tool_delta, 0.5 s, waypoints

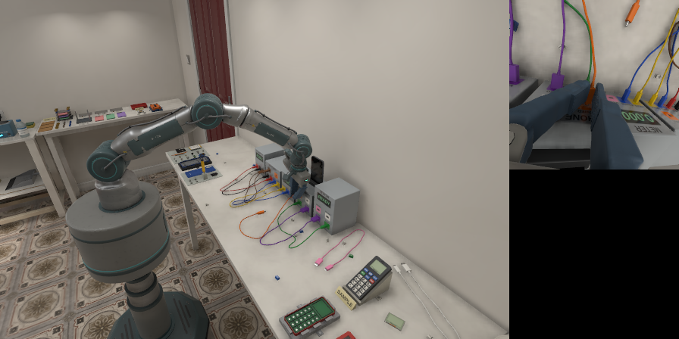R 137 701 1069, -8 98 16, -44 -18 88, 9. Base. Camera 776, -2 47 88, 100 5 0

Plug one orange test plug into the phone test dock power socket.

R500500501500499501515 B500500500
